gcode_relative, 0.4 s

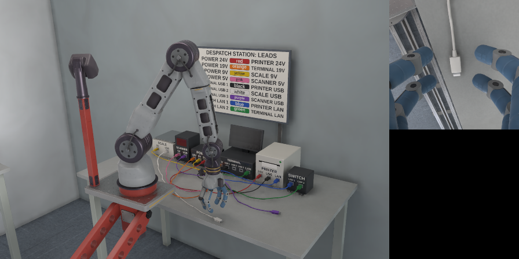R 376 -309 865, -1 0 -100, 95 -32 -1, 44, tips 18 -30 147, 18 30 147, -18 30 147, -18 -30 147. Base. Camera -838 -1025 1661, 80 52 -31, 54 -84 -4

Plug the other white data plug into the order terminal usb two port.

G91 G1 X0.8 Y1.3 Z-28.2 A-0.2 B-0.3 C3.1 S32.9
M100 (thumb) 0.0 6.0 0.0
M100 (index) 0.0 -5.1 0.1
M100 (middle) 0.0 -5.1 0.1
M100 (ring) 0.0 5.1 0.1
